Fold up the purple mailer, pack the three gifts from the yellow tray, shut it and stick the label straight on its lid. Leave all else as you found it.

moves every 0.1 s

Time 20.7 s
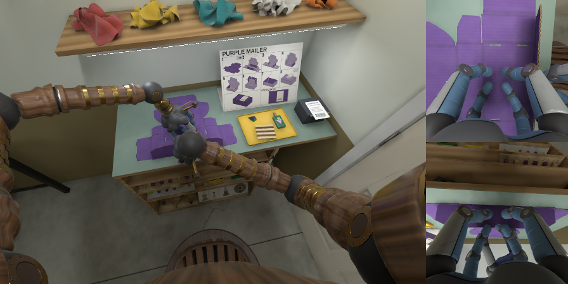C557 R476677358486587548415464540035t500473679i527500679m499527679r465500683e578660304 L473687387538593502578469446035t500527679i528500678m501473679r471501680e372581324 E493557

Rm501500500r500500499 L475482493t500512500i511500500m489474503r484500500e481490486
R500498498r507499497 L462472495501499497500i511500501m493474502r489499499e469485475
Rr509499497 L456470497503499494500m504493499r496498499e463492465
R491496494494500502500r507500497e492498506 L453475499505498491500m509507497r501499499e460503456
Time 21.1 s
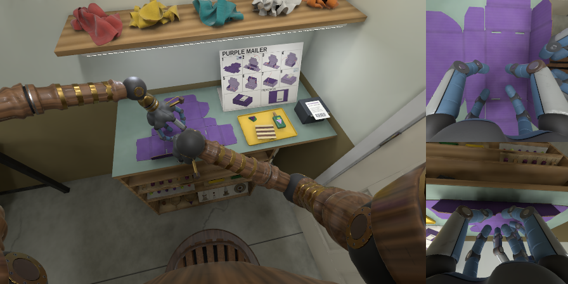C557 R477674357486587548415465540035t500473679i527500679m500527679r469500681e577660304 L459678384541591504578467446071t500539679i538500679m491449682r458501680e360576313 E493557

R478494489483499507500r504500498e478498510 L451480501507497489500m509511497e461514449
R469494486476498509500e472497512 L449484503508496488500e465523445
R467494486474498510500e473495513 L449485503508496487500e472528444
R476494489481499508500e483495510 L451487506509495486500e479535445
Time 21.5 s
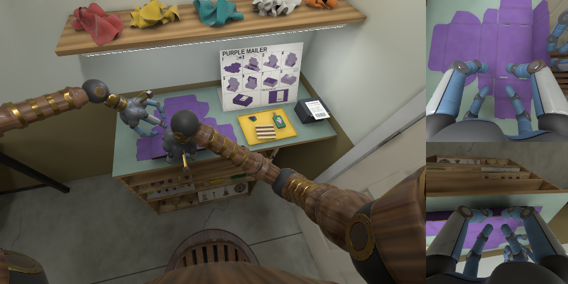C557 R464672351475595519419469549035t500473679i527500679m500527679r472500679e567658310 L438670386556581517574460447061t500539679i539500679m500459679r460500679e345583290 E493557

R491497495491499505500 L453489511511493484500e488545447
R500499498 L462495518512491482500e498549458
R502499499500500501500 L473503526512488481500e510556471
L481508532512486481500e520562479
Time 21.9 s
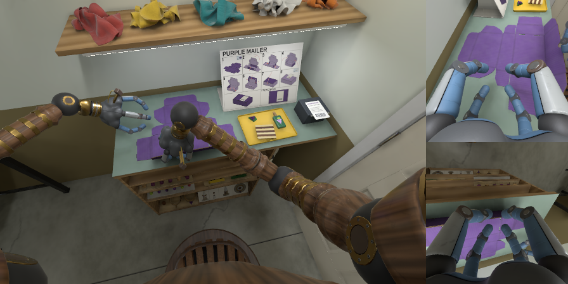C557 R462671350471595511420470551035t500473679i527500679m500527679r472500679e566658311 L421667396571560537569449449060t500539679i539500679m500459679r460500679e343603272 E493557

L485512538513484479500e528563486
L486514540514483479500e532558494
L492511525510488486500e523537498
L498504508e510515499
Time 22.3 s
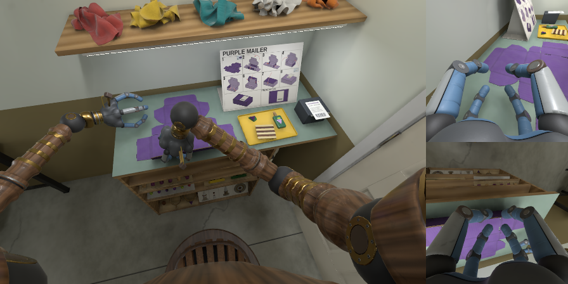C557 R462671350471595511420470551035t500473679i527500679m500527679r472500679e566658311 L416671411574532559564438453060t500539679i539500679m500460679r460500679e353624268 E493557

hold
hold
L501499499
hold
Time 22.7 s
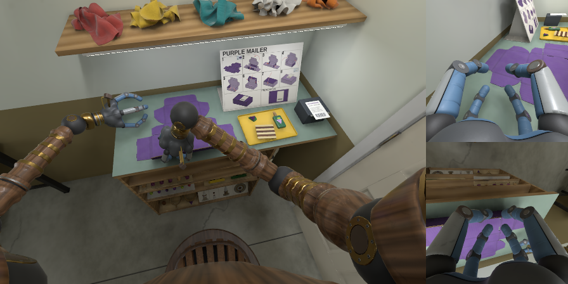C557 R461671350471595511420469551035t500473679i527500679m500527679r472500679e566658311 L415671411573531561564439454060t500539679i539500679m500460679r460500679e354625267 E493557

R502501500
hold
hold
hold
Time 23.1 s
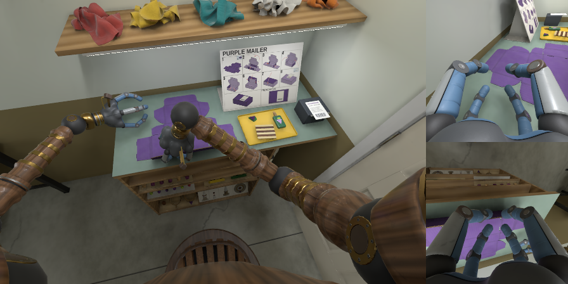C557 R462671350471595511420469551035t500473679i527500679m500527679r472500679e566658310 L415671411573531561564439454060t500539679i539500679m500460679r460500679e354625267 E493557

R500512502505500501500 L496497509487500491500
R499525506511500502500t500503500i497500500m500497500r503500500 L492496517477501483500
R499530508513500503500t500505500i495500500m500495500r505500500 L495496514483501488500
R500526507512500503500t500505500i494500500r505500500 L500498504494500496500
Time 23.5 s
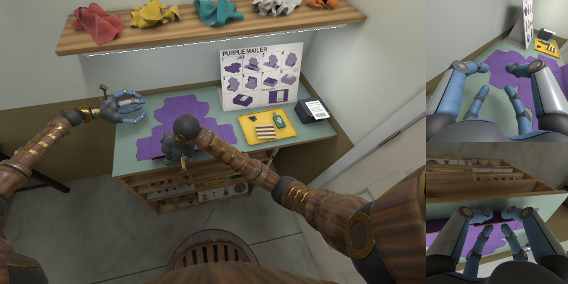C557 R461680353469592523420462547030t500475679i525500679m500525679r475500679e569663301 L413670416579531553552421469060t500539679i539500679m500460679r460500679e355621277 E493557

R500515503508501502500t500505500i494500500m500495500r505500500
Rt500505500i494500500m500495500r505500500 L500497498501500500500
Rt500505500i494500500m500495500r505500500
R502500500t500505500i494500500m500495500r506500500
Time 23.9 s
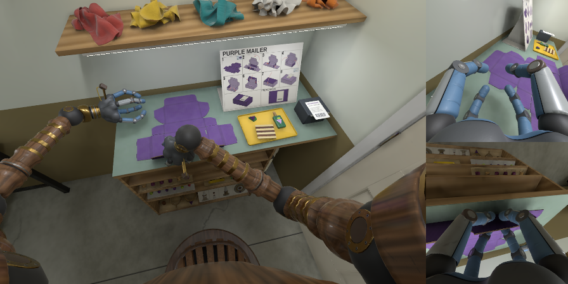C557 R460684354467590529421457544018t500482679i518500680m500520679r480500679e569666295 L413670416579531553552420469060t500539679i539501679m500460679r460500679e355621278 E493557

Rt500505500i494500500m500495500r506500500
Rt500505500i493500500m500494500r506500500
Rt500506499i493500499m500494499r506500499
R501497499t500504499i498500498m500499499r501500499
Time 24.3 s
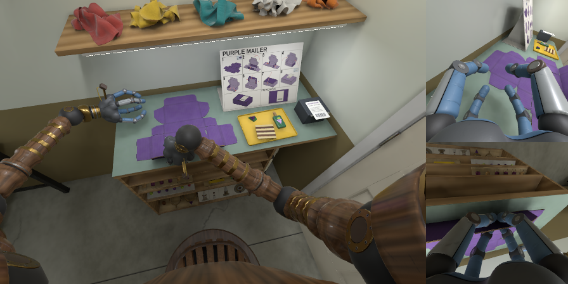C557 R461684354467590529421457544008t500487680i513500681m500515680r485500680e569666295 L413670416579531553552420469060t500539679i539501679m500460679r460500679e355621278 E493557

R504484500497500503500t500511494i482500489m500484490r517499490
R506470501493500506500t500520486i468500476m500469478r532499477e503492518
R508464503491499507500t500528479i458500466m501460468r541499467e504489523
R508464504490499507500t500526480i460500467m502462470e503488524
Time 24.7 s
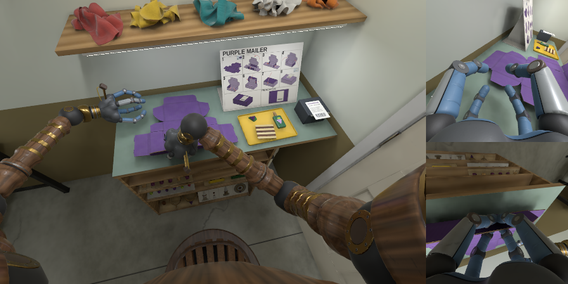C557 R462674355462590522424456548002t500490678i510500678m499511677r488501678e571663300 L413670416579531553552420469060t500539679i539501679m500460679r460500679e355621278 E493557

R508463506490500507500
R509464508491500507500m502464471r538498469 L504500499500501500500
R509465510491500507500i461501468 L521504504500505500500e509499519
R509468510491499507500 L539508511500508500500e518500534
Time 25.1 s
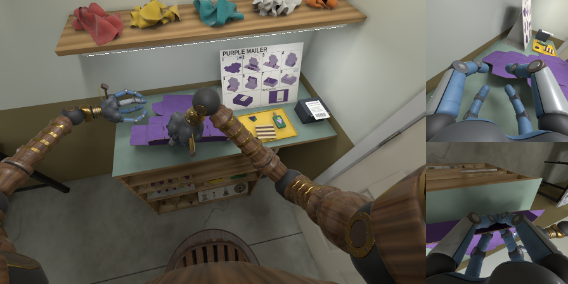C557 R465658358452588509429456554001t500490677i510500678m499511677r488501678e572658310 L417671417581531550550420467060t500539679i539500679m500460679r460500679e356621281 E493557

R506480507494499504500 L547510514500510501500
R503496501499500501500 L548510513500511501500
R498516492508501497500 L547510512500510500500
R494532485516501494500 L543508511500509500500
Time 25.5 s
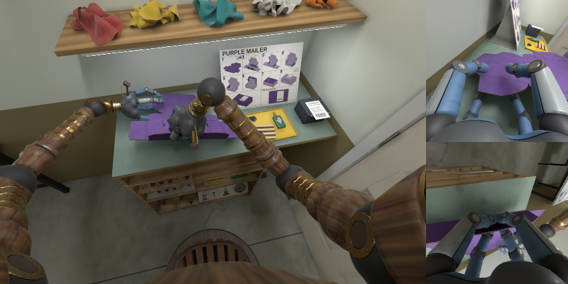C557 R466657358451587508429455554001t500490677i510500678m499511677r488501678e572658309 L437676422588531537545420460060t500539679i539501679m500460679r460500679e367622296 E493557

R492539482519501493500m503464471r538497469e497522458 L527504506500506500500
R492539482520501493500e497522454 L510500501501502501500
R493536484518501493500 L501499497506501502500e505506499
R494533486515501494500 L501499495511503504500r501500500
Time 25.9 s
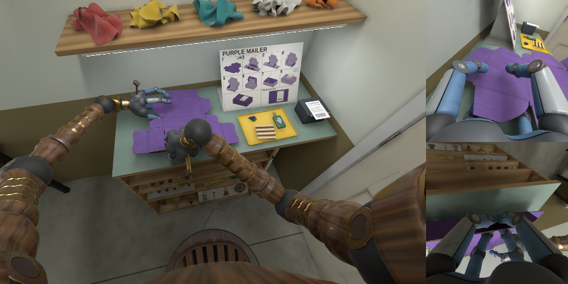C557 R463674353460586533425449542002t500490677i510500678m499511677r488501678e570667290 L444677424590531532543422454060t500539679i539501679m500460679r460500679e373623302 E493557

R496530490512501496500t500514491i479501486m502480487r521498486 L503499495514505505500
R499525494507500497500t500501500i499500500m500499500r501500500 L504499495515505506500
R501517497503500498500t500499500i501500500m500501500r499500500 L503499494516505506500r501500499
R501508498t500499499i501500499m500501499r499500499 L502499494516506506500
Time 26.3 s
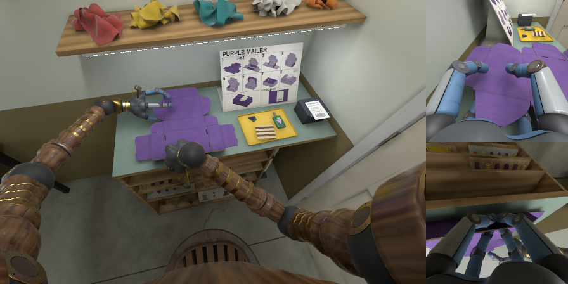C557 R461685351464583543423448537006t500488679i512499679m498513678r486501679e571670279 L444678422589531532545439435060t500539679i539500679m500460679r460500679e373627299 E493557

Rt500499499i501501499m501501499r499500499 L503499495512505505500
Rt500498499i502501499m501502499r498500499 L502499497506502502500
R504493495t500491500i511501500m501509501r492499500
R509482490t500484500i518501500m502517501r485499500
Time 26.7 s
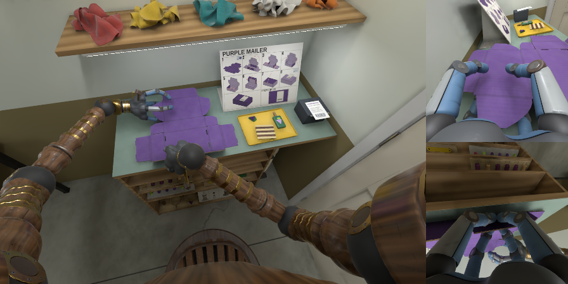C557 R462684350465583543423448537013t500484678i515500678m499516677r483501678e572670279 L445678421590531532544449426060t500539679i539501679m500460679r461500678e373628298 E493557

R513473486t500488501i514500501m501514502r488499501
R515468483t500494501i507500501m501507501r493500501 Lr500500501
R514471484
R510479488m500499500
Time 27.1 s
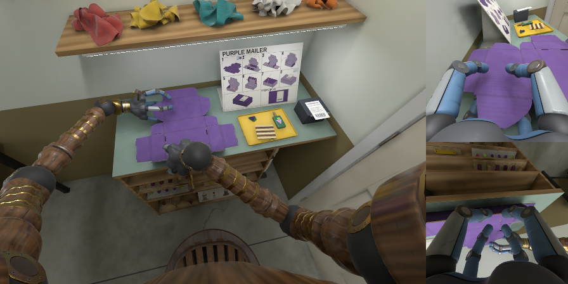C557 R467672344464583543423448536037t500472679i528500679m500529679r472500679e573670280 L445678421590531532544449426060t500539679i539501679m500460679r460500679e373628298 E493557

R510486502498500499500t500505500i495500500m500495500r505500500e499498512
R512490523496500499500t500511500i489500500m500489500r511500500e504491531
R514491538494500499500t500507500i493500500m500493500r506500500e506486542
R516491545493500499500t500508496i487500494m500487494r513500494e507482546
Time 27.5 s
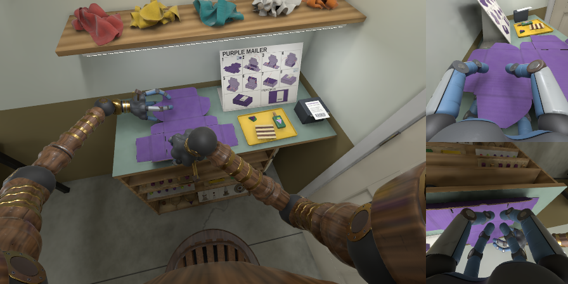C557 R472667352466586538422451539021t500480679i521500679m500521679r479500679e574667291 L445678421590531532544449426060t500539679i539501679m500460679r460500679e373628298 E493557

R517491547492499500500t500502500i497500500m500497500r503500500e509480545
R517494548492499500500t500504498i493500497m500493497r506500497e510479540
R515503544494500500500t500513493i481500489m500482489r518500489e509482530
R509523532497500500500t500500501i500500501m500500501r499500501
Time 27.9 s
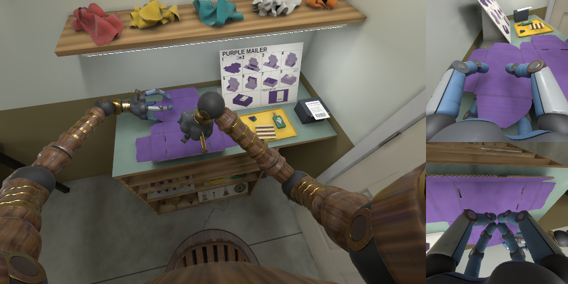C557 R478665372467590528421457544005t500487676i511500675m500511675r488500675e578658308 L445678421590531532544449426060t500539679i539501679m500460679r460500679e373628297 E493557

R504538518499500500500t500501500i497500499m500497499r503500499 L501499498501500501500t500496500i496499500m500503500r505500500
R501536507500500501500t500497502i503500502m500503502r497500502 L501500497504501502500t500491500i490499500m500509500r510500500
R500527500t500498501i503500502m500504502r496500502 L502501495507503502500t500489500i492500500m500512500r508500500
R501523498t500506497i491500495m500491495r508500496 L503502495508503503500t500494500i493500499m500507500r507500499
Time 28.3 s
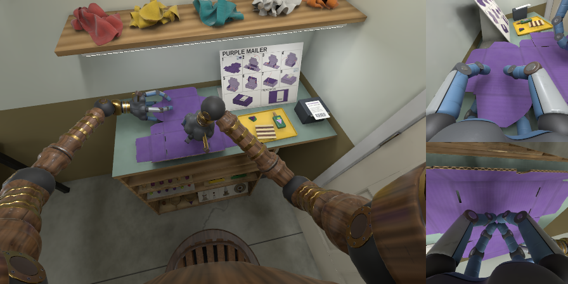C557 R479680377466590526421457545009t500485677i513500677m500514677r486500676e578661302 L445678420590531532544454423046t500531679i532500680m500466679r468500680e373629296 E493557

R501523498t500499501i502500502m500502502r498500502 L503503495508503503500t500496499i495500499m500506499r505500499
R501523498t500504498i494500497m500495497r505500497 L502503495508503503500i495500498m501503498r505500498e502502500
R501520499m500495497r504500497 L502502495507502503500t500493497i490500496m501509496r510500496e501501500
R501512499t500508495i485500491m500485491r514500492 L501500497504501502500t500490495i486500493m501515493r515500493
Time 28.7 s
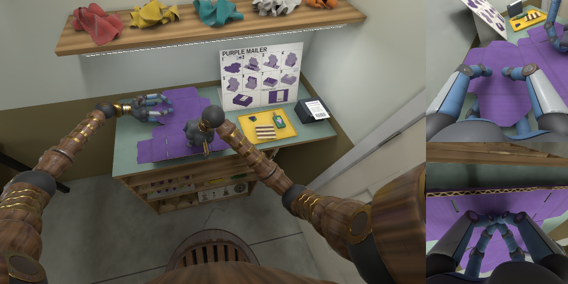C557 R479689377466590527421457545002t500490675i511501676m500512676r488501675e577664295 L445680418589531532542465416035t500526678i526500677m500472678r473499678e373631295 E493557

Rt500507497i485499491m500485491r514499492 Lt500491496i487500494m500514494r515501493
R500504499t500505498i487499492m500486492r512499493 Lm500509496
Lt500509505i511500506m500490506r490501505
Rt500503498i489499493m500488493r510499494 Lt500510505i514500507m500486507r486501506
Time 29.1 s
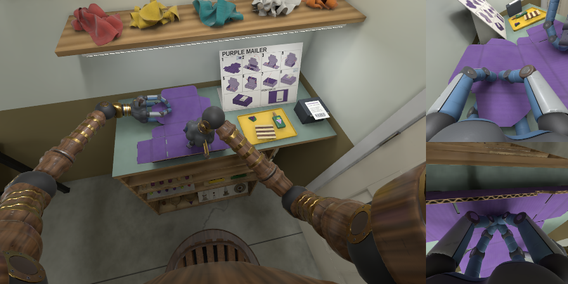C557 R479690377466590527421457545001t500492674i510502676m500512676r489501675e577665295 L445680418589531532542466416019t500520675i516500673m500481674r481499675e373631295 E493557

R500504498t500502499i490498494m500489494r509499495 L502497496500501500500t500511504i516500506m501482507r482501506
R502505495i491499495m500490495r508499496 L506493485500504500500t500511501i513500502m501482503r481502503
R503505491500501500500e501503493 L509488475501507500500t500512500i513500500m501481501r481502501
R503504492t500501500i491498495e501502496 L509487469508509502500i509500500m501486499r485502499
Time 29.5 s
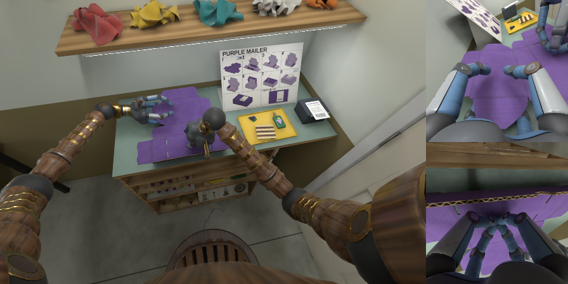C557 R480690376466590527422457545001t500492674i510502676m499513677r489502676e577665293 L447678413591531528538467413059t500536679i535500679m499457681r457499681e371631292 E493557

Ri492498495m501490494 L509488468515511503500r492502498
R501504498t500500501i492498496m501491495r507498496 L508490469520512502500m501499498r499502498e498510483
Ri493498496 L509493471522512501500m500506498r504503499e502513484
Rm500492496r506498497 L509496473522511500500m500510498r507503499e507517483
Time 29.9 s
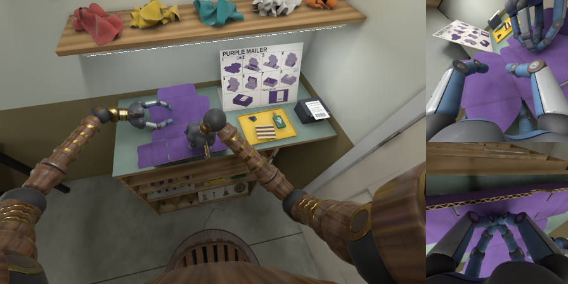C557 R480690375466590527422457545001t500492674i511502676m500512677r489502676e577666293 L449673400593528522524496403073t500540679i540500679m501447680r449499679e369635283 E493557

Rt500500501i493498497 L508497475523509499500m500512498r508503499e509518482
Rt500499501i494498497m500493496r505498497 L506497476524507499500m500510499r508503499e509519479
Ri495498498m501494497r505498498 L504496476524506500500m500510499r508502499e508518478
Rt500498501i496498498m501495497r504498498 L504497476524506502500m500509499r507502499e508516479
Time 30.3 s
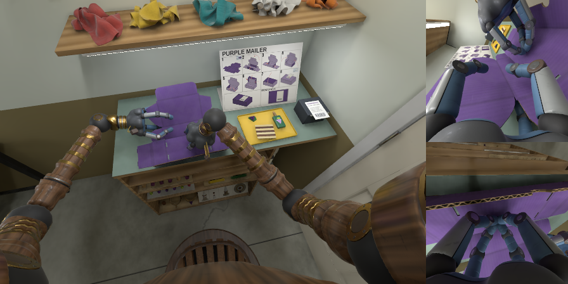C557 R480690375466590527422457545001t500492674i511502676m499513677r488502676e577666293 L451671390596521520513531406063t500540679i540500679m500457679r457500679e372643273 E493557

Rt500497502i497498499m501496498r503498499 L505499476524506504500m500508499r506502499e508515479
Rr502498499 L505501476524506504500e508514479
L505503476523506504500e509513479
Rr503498499 L505506476523505505500r503503500e511513479
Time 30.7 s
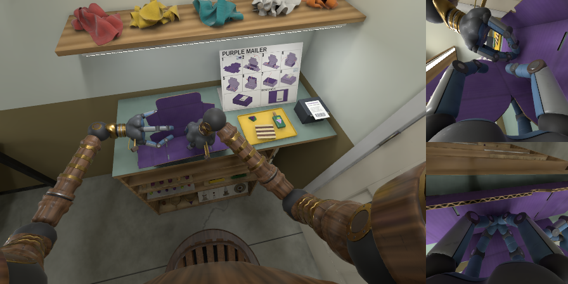C557 R480690375466590527422457545002t500492674i511502676m499513677r488502676e577666293 L453672380596519520503564423057t500540679i540500679m500463679r461499678e376650262 E493557

L504507478521505505500e511512481
L503504487512503503500m500500499r502504500e506506491
L501500499500501500500m500498500
Ri498498499r502498499 L499496513485498497500m500496501
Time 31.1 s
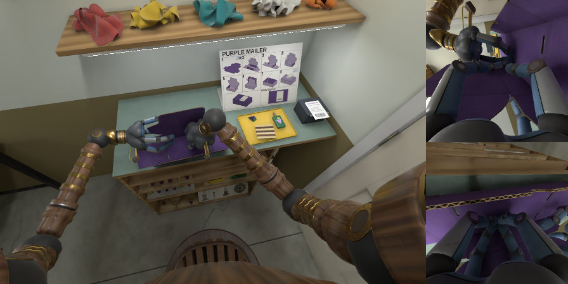C557 R480690375466590527422457545002t500491674i511502676m499513677r488502677e577666293 L453674375596519520498578437057t500540679i540500679m500464678r461499679e378653257 E493557

Rm501496498 L497493525472495495500r501504499
Rt500497502 L496493531467494494500e484479536
L496496532466493494500e486477536
L497499531466492495500e490478534
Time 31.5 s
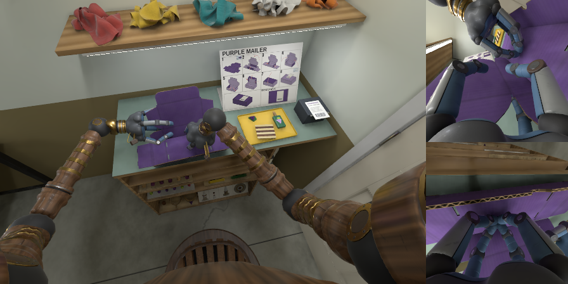C557 R480690375466590527422457545002t500491674i511502676m499513677r488502677e577666293 L452672387596520519509542410060t500540679i540500679m500461679r461502679e373645271 E493557

L497500530467491497500r501501500e492479532
Rr503499498 L497502530467489499500r501500500e492478530
Ri497498498m501495497 L492503529469489500500t500503500i503500500m500496500r497499500e492476528
Rt500498502 L473504521476490500500t500509500i509500500m500491500r490498500e490479517
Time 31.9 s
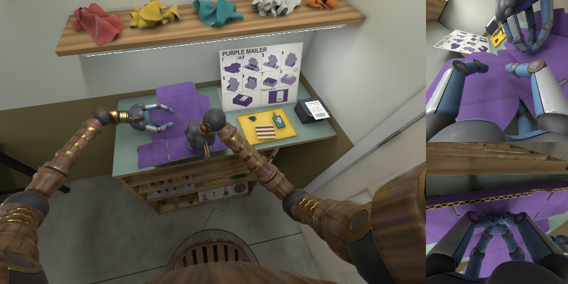C557 R480690375466590527422457545002t500492674i511502676m500513677r488502676e577666293 L449673400594527520522494403061t500541679i540500679m500460679r461503679e369635284 E493557

Ri496498498r504498498 L454503511483491501500t500509500i509500500m500490500r489498500e486483505
Rt500499502i495498498m500493497r505498498 L444502500491494501500i507500500m500493500r492498500e486487496
Rt500499501i494497497m500492496r506498497 L447501492498499501500e488490494
Rm500493496 L459502487507505505500e490491496
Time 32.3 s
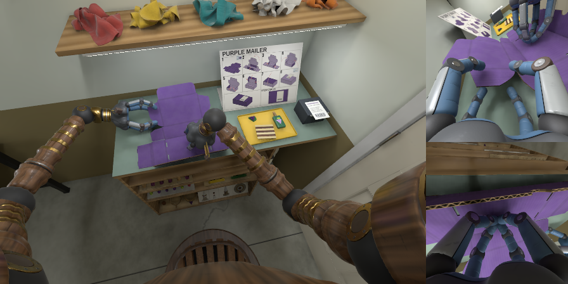C557 R480690375466590527422457545001t500492674i511502676m499513677r488502676e577666293 L427675401592531523530479407079t500549679i549500679m500450679r451500679e363629283 E493557

Rt500498502i496498498m501494497r504498498 L474504484514510509500e492492497
Rt500497502i497498499m501496498r503498499 L492505481521515514500e493493497
L505506480526519517500e493494495
Ri498498499r502498499 L510506480527520518500
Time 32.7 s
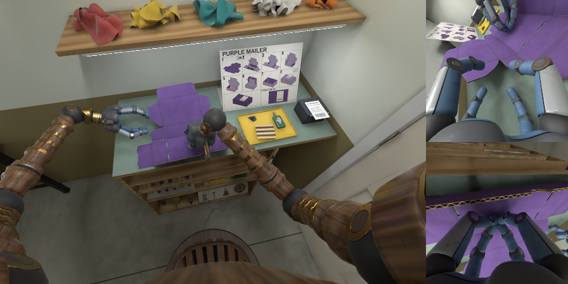C557 R480690375466590527422457545002t500492674i511502676m500513677r488502677e577666293 L421678393589543515511512401080t500549679i550500679m500450679r450500679e360627280 E493557

Rt500496502m500497498 L510507479527520518500
Rt500496503i499498500 L510507479527520518500
L510506481524518516500e492497488
Rt500498502i496498498m501494497r504498498 L507503488513511509500
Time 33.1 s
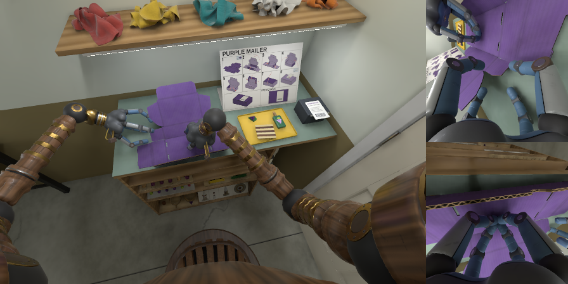C557 R480689375466590527422457545002t500492674i511502676m499514677r487502677e577666293 L425682384579560512476549416080t500549679i550500679m499450679r451500678e356627273 E493557

hold
L501499500500500501500
Rt500497502i497498499m501495498r503498499 Lm501500500
Rm501496498 L501499499500500500500
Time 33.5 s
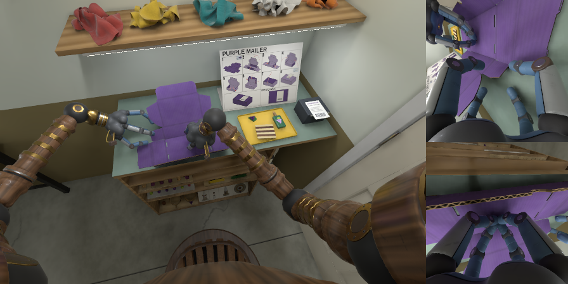C557 R480689375466590527422457545002t500492674i511502676m500513677r488502677e577666293 L425682383578562512472551419080t500549679i550500679m499450679r451500678e355626272 E493557

Ri498498499r502498499 L499499499
R500507501t500496502m500497498 L493499496
R500509501t500496503i499498500 L489498491500499500500
L498496483501496500500
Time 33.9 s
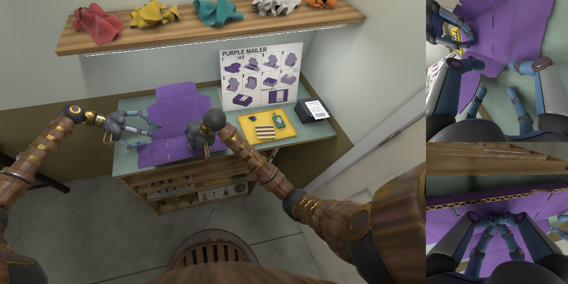C557 R480690375466590527422457545002t500492674i511503676m499514677r487502677e577666293 L422682382578562512473551418080t500549679i550500679m500450679r451500678e355626270 E493557

R500508501500500499500t500498502i495497498m501493497r505498498 L511495479502494500500e496507470
Rm501492496r506498497 L521497490
L526499503
Ri496497498m501494497r504498498 L529500509
